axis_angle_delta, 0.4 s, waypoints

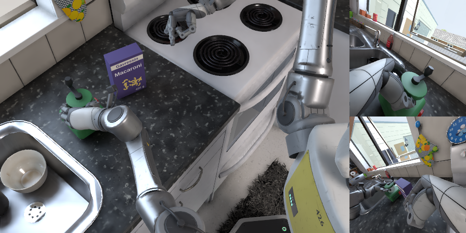R 390 -582 1096, 37 75 -54, 90 -44 0, 0, tips 23 48 87, 19 52 134, 7 47 80, -11 43 71. L 695 -424 1010, 17 -80 -57, -98 -21 0, 54, tips 13 -17 134, 25 -89 135, 7 -85 135, -11 -81 131. Camera 457 252 1882, -5 -57 -82, -100 9 -1

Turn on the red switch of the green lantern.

right position: 0.0 0.0 0.0; rotation: -0.65 -0.61 -0.45 0.2; thumb: 0.0 0.0 0.0; index: -0.1 0.1 0.1; middle: 0.0 0.0 0.0; ring: 0.0 0.0 0.0
left position: -0.2 0.5 -0.6; rotation: -0.92 0.39 0.01 3.2; gripper: 4.0; thumb: 0.0 -3.4 -0.8; index: 0.0 1.5 -0.1; middle: 0.0 1.3 -0.2; ring: 0.0 0.1 0.0
